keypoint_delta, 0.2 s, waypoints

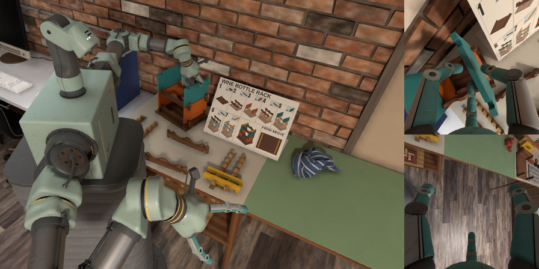R 69 623 407, 60 75 29, 60 -18 -78, 142, tips 0 -82 147, 71 41 147, -71 41 147. L 18 766 1311, 31 89 32, 73 -1 -69, 39, tips 0 28 147, 24 -14 146, -23 -14 146. Base. Camera 1020, 4 64 76, 100 -6 0

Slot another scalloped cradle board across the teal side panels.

R500500499501501501500501500 L495430466498500511482500505t500500500i500500500m499499499 B500500499
